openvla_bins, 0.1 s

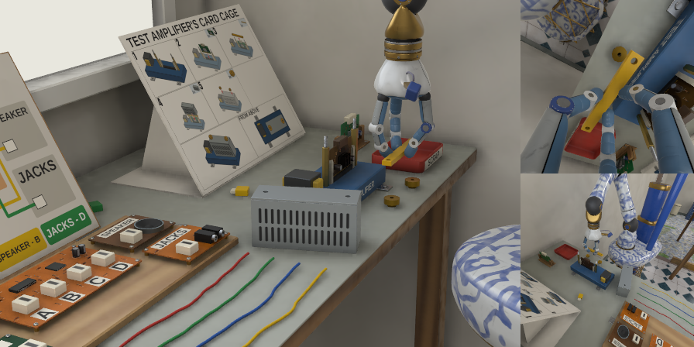R 231 -44 1428, 3 95 32, -88 -13 45, 26, tips 0 -15 149, 20 13 148, -21 13 148. Camera 503, -2 -95 -32

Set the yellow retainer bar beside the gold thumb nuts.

128 138 131 128 126 127 20 128 128 128 128 128 128 128 128 128
